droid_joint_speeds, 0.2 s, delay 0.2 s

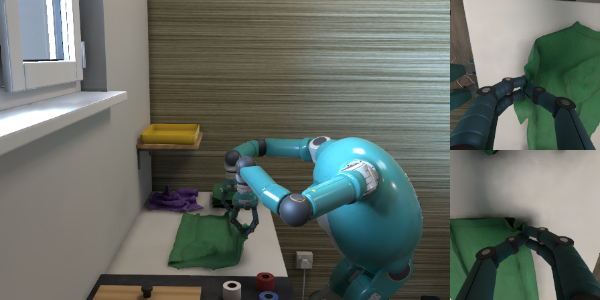R joints 92 63 -62 110 -94 91 69, 478 -166 42, 0 1 -100, -100 2 0, 0, tips 0 -6 144, 12 8 146, -12 7 146. L joints 88 66 -48 118 -90 102 69, 448 184 95, 0 -1 -100, 100 -3 0, 0, tips 0 7 143, 12 -7 145, -12 -7 145. Torso joints 398. Base. Camera 557 1647 702, -2 -98 -21, -100 2 1

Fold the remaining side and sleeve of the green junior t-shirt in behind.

[0.04, -0.07, 0.00, -0.22, 0.11, 0.07, -0.14, 1.00, 0.000, 0.000, 0.000, 0.000, 0.000, 0.000, 0.000, 0.000, 0.000, 0.14, -0.15, -0.05, -0.43, 0.03, 0.09, -0.27, 1.00, 0.000, 0.000, 0.000, 0.000, 0.000, 0.000, 0.000, 0.000, 0.000, 0.002, 0.000, 0.000, 0.00]
